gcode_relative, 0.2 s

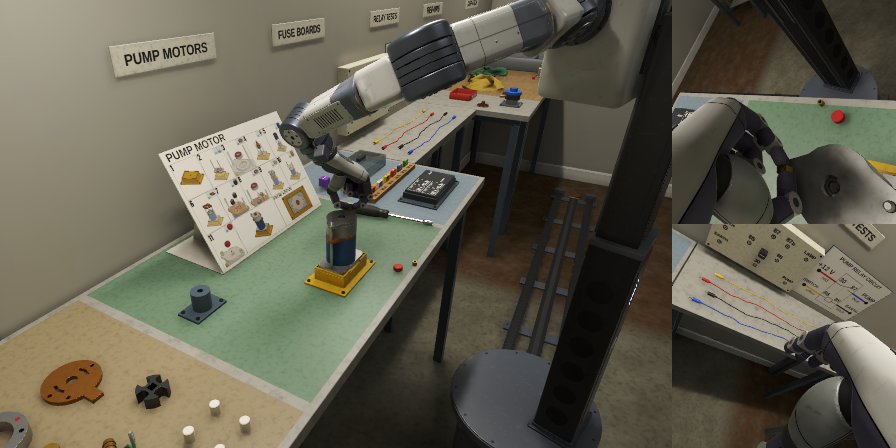R 305 -470 496, 0 0 -100, 100 0 0, 96, tips 15 -12 123, 21 106 124, 4 106 125, -13 107 122, -28 104 102. L 342 474 145, 0 0 -100, 54 84 0, 0, tips 18 -35 107, 19 -55 109, 7 -45 63, -10 -42 56, -22 -41 51. Camera -264 1165 608, 60 -64 -48, -73 -69 0

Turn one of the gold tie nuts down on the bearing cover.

T2 G91 G1 X-0.9 Y-0.6 Z0.0 A0.0 B-0.1 C-17.0 S0.0
